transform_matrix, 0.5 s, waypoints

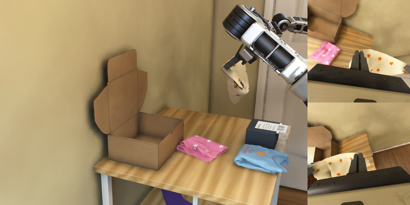R 540 -183 303, 65 36 -67, 30 -93 -20, 3. L 474 23 302, 73 9 -68, 30 -93 21, 2. Base. Camera -257 1237 652, 64 -69 -34, -74 -68 0
right matrix: 0.700 0.301 0.647 0.540 0.072 -0.932 0.355 -0.183 0.710 -0.202 -0.674 0.303; gripper: 0.003
left matrix: 0.611 0.303 0.731 0.474 0.355 -0.931 0.088 0.023 0.707 0.206 -0.677 0.302; gripper: 0.002
base: 0.000 0.000 0.000

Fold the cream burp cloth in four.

right matrix: 0.706 0.302 0.640 0.593 0.075 -0.931 0.357 -0.165 0.704 -0.204 -0.680 0.320; gripper: 0.002
left matrix: 0.615 0.308 0.726 0.527 0.359 -0.929 0.090 0.040 0.702 0.205 -0.682 0.319
